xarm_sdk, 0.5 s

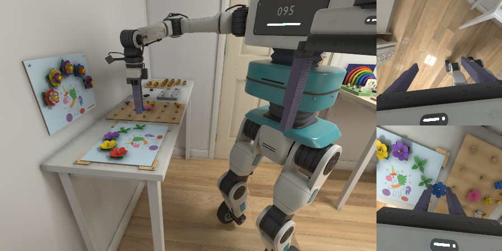R 472 -348 71, -1 0 -100, -44 -90 0, 40. L 386 275 217, 0 0 -100, 0 -100 0, 128. Base. Camera 686 353 352, -49 -75 -45, -84 54 2
right.set_servo_cartesian([471.9, -348.0, 71.2, 179.9, 0.5, -26.3])
right.set_gripper_position(267)
left.set_servo_cartesian([385.5, 275.0, 216.7, -179.9, 0.0, 0.1])
left.set_gripper_position(850)
base.move(0.0, 0.0, 0.0)

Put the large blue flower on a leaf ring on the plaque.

right.set_servo_cartesian([551.7, -307.9, 57.3, 180.1, 0.2, -23.0])
right.set_gripper_position(246)
left.set_servo_cartesian([385.5, 275.1, 216.9, -180.0, 0.0, 0.1])
